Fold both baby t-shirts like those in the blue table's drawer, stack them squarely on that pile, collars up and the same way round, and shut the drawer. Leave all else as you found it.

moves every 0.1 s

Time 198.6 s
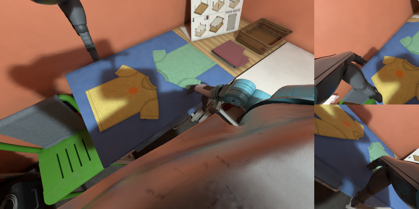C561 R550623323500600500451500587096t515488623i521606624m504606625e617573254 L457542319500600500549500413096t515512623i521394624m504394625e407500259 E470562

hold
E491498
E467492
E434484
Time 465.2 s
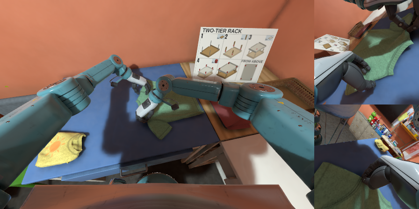C554 R486626318500600500408500460000t515545621i521554624m505554624e570565300 L479628364508600500400508501034t514481625i522432626m504432626e436562303 E500555

L507505499t502478496i499513497m500505498
L508505499t503468492i499516495m501508497
L508504499t503470490i499515494m501508497
L506502500t503477490i499514494m500509497
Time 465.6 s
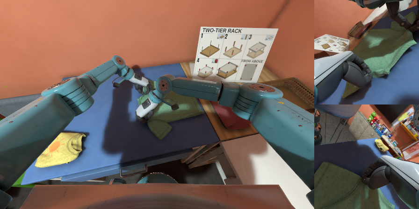C554 R486626317500600500408500460000t515545621i521554624m505554624e570564300 L481629364508600500400508501003t516461621i520447622m505440623e438562302 E500555

L503501500t502482492i500512495
Lt502484494i501511496m500504499
L501501500t502488495i501510497m500503500
Lt502483493i499513495m500505499
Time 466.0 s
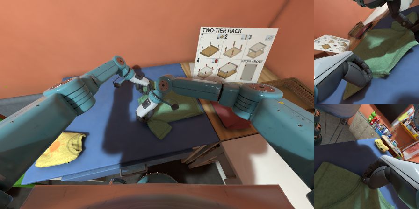C554 R486626317500600500408500460000t515545621i521554624m505554624e570564300 L482629364509600500400509501001t517460621i521446623m504443622e439562303 E500555

Lt502477489i498517493m500507498
Lt503475488i499518492m501508497
hold
Lt503474488i496518492
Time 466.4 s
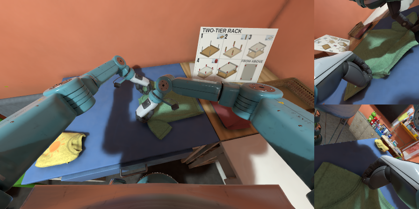C554 R486626318500600500408500460000t515545621i521554624m505554624e570564300 L482629364509600500400509501000t515461622i520448624m505446623e439562303 E500555

Li499519491m500507497
L499501500t504473487m500508497
L496498499i498520490
L493495499t503472487
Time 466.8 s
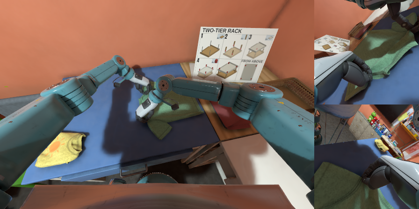C554 R486626317500600500408500460000t515545621i521554624m505554624e570564300 L482628364509600500400509501000t515460622i521448624m505448622e437562302 E500555

L491493499m500507497
L493493498t504472486i499521490
Lt505471486
L499498499i499522489m500507497
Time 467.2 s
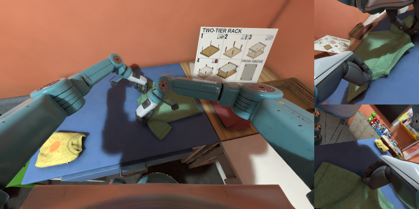C554 R486626317500600500408500460000t515545621i521554624m505554624e570564300 L479626363509600500400509501000t515460623i521448625m504449623e431562302 E500555

Lm500507497
Li498522489m501508497
Lt505470485i498523489
hold
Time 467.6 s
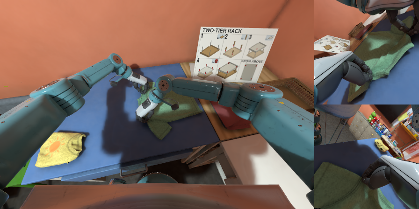C554 R486626317500600500408500460000t515545621i521554624m505554624e570564300 L480625363509600500400509501000t515460623i521449625m505450623e431562302 E500555

Lm500508496
Lt505469484i497523488
hold
Lt505468484m501508496
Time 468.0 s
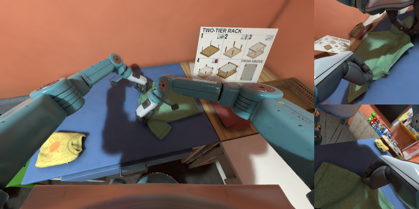C554 R486626317500600500408500460000t515545621i521554624m505554624e570564300 L479625363509600500400509501000t514460623i522450625m504450623e431562302 E500555

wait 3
Lm500509496
hold
hold
Li496523488
Lm501509495
hold
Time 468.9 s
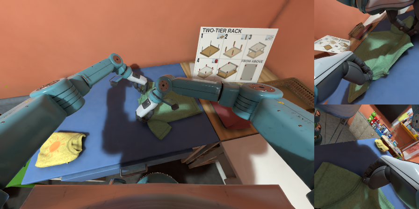C554 R486626317500600500408500460000t515545621i521554624m505554624e570564300 L480625363509600500400509501000t514460624i522451625m505450624e431562302 E500555

R498500499 L497500499t505467483
R489500494500501499500 L488501496500499499500
R479500489501501498500 L478501492500498498500
R473500487501501498500 L473501488500498497500
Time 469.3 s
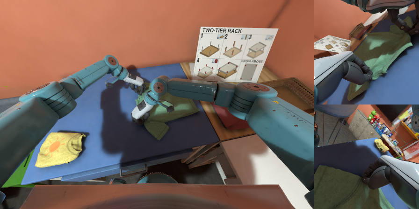C554 R481626315502600501408502461000t515545621i521554624m505554624e567564300 L474626361510599500401510499000t514459623i522451625m505450624e424564300 E500555

R473500487501501498500 L473500488500498497500
R474500487501502498500 L474500488e468501488
R474500487501502498500 L474500489500499498500
R473501486 L472501489
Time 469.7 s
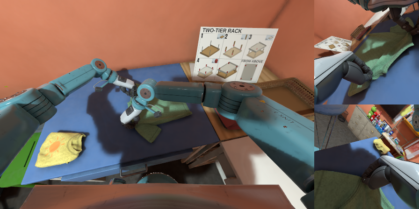C554 R470626309505600502407505463000t515545621i521554624m505554624e558564301 L463626356513599501401513497000t514459623i522451625m505449624e410565295 E500555

R472502486 L471502488
R472502486 L471502488
R472502486 L472502489
R472502487e474506492 L472503489
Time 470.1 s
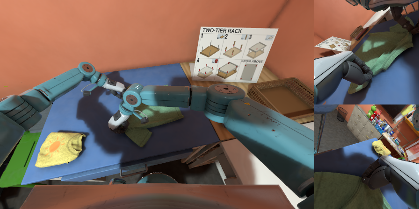C554 R458627304505600502407505463000t515545621i521554624m505554624e547565299 L451626352513599501401514497000t514459623i522451625m505449624e401566289 E500555

R474501488e476506491 L474502490
R484501492 L484501494
L494501498
hold
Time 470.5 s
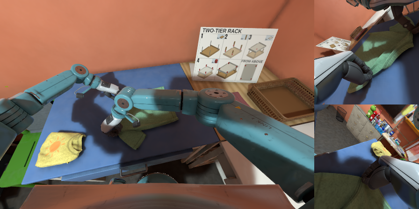C554 R453627301505600502407505463000t515545621i521554624m505554624e541567297 L445627350514599501401514497000t514459623i522451625m505449624e397566286 E500555

hold
hold
hold
R498500500t504521490i499482492m500493497 L498500500t505472486i497519490m500508495
R496500499t502508497i500492497m500498499 L496500500t503484494i498509495m499503498
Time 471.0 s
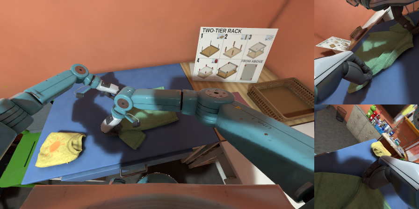C554 R452627301504600502407505463000t514544622i520554625m504554624e540567297 L445627349514599501401514497000t514459623i521450625m505449624e396565286 E500555

R495500498t501490502i501506500m500507501 L494500500t502503500i499492500m499492501
R495500498t501490503i501505501m500505502 L494501499t502503501i500494500m499496501
R495500498t501483503i500511501m500510502 L495501499t502510502i500489500m500491501
R495500498t500485501i500511500m500510500 L495500499t501515501i500486500m500488500
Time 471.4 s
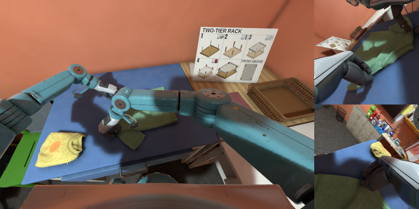C554 R450627300505600502407505463017t515531625i521563626m504563626e538567296 L443627349514599501401514497009t515465625i521441625m504440625e396565286 E500555

R492500497500500501500t500491500i500508500 L492499500500500501500i500488500m500489500
R490500496499500503500m500504500 L489500500500500503500
R489500495498500504500 L488500500500500504500
R489500496498500504500 L488500499500500504500
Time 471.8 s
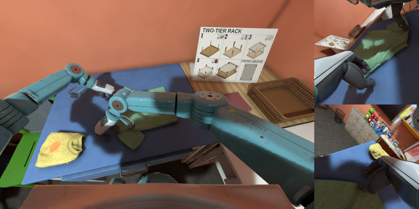C554 R446627299501600500407501463029t515525624i521569625m504569625e536568295 L438627349510600501400510497029t516475624i521431625m504431625e395565285 E500555

R488499496499500504500 L488499499499500504500
R490498497499501503500t500499500i500501500m500501500 L488498500499499504500t500501500i500499500m500499500
R500488501499507502500 L491490505500493503500e491490497
R510475505500514501500 L495480509500486501500e486487495
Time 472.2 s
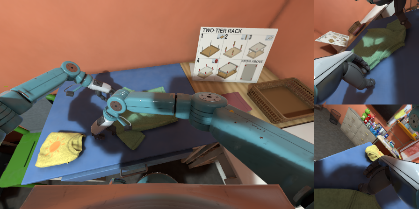C554 R444624298497600499405497469031t515524624i521569625m504570626e536568294 L434624350505600501401505491030t515476624i521430625m504430625e393562285 E500555

R516468509500518501500 L498474512500482500500
R518470510500518500500t500498500i500502500m500502500 L499475512500482500500t500502500i500498500m500498500
R522481517499518500500 L501484511500485500500
R527493525499518500500 L505493510500488500500
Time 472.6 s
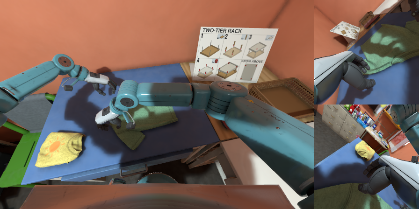C554 R451614303496600500400496492033t515523624i521571625m504571626e548563300 L434616354505600501405505470033t515477624i521429625m504429625e388557283 E500555

R530500530500518500500e531496505 L508499510500489500500t500501500
R531500530500517499500 L509499510500490500500
R531500530500517499500 L508499510500490500500
R531501530499518499500 L508499510500490500500
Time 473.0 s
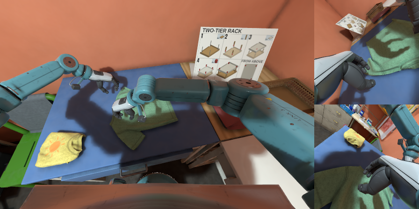C554 R465614317497600500402497520034t515522624i521571626m504572626e560562302 L437616359504600501411504454034t515478624i521428625m504428625e389557284 E500555

R530501530500518500500 L508499510500489500500
R530500529500517500500 L508498509500489500500
R530500529500517499500 L508498509500490501500
R530500530500518499500 L508499509500490501500
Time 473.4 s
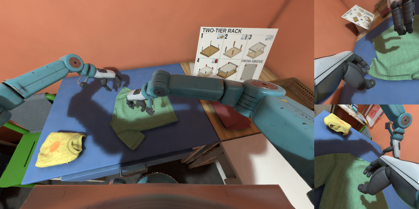C554 R478614329498600501410498544034t515522624i521571626m504572626e570562301 L441615363503600502419504441034t515478624i521428625m504428625e390557285 E500555

R530500530500518500500 L508499510500490500500
R531500530500517500500 L508499510500490500500
R531500530500517499500e516496498 L508499510500490500500
R531501530500518499500e513496498 L508499509500489500500
